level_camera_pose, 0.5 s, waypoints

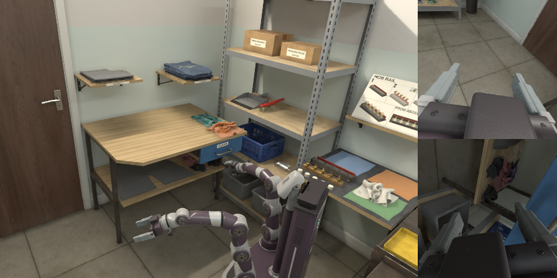R 226 1144 1907, -44 51 74, -64 -76 15, 93. L -274 1026 1093, -93 37 -9, -10 -1 100, 92. Base. Camera 1744, 3 43 90, 100 -6 0
R557786727456551574436424515093 L432756523407537491490499600092 B500500500

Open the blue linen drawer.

R561755725447538576478407531093
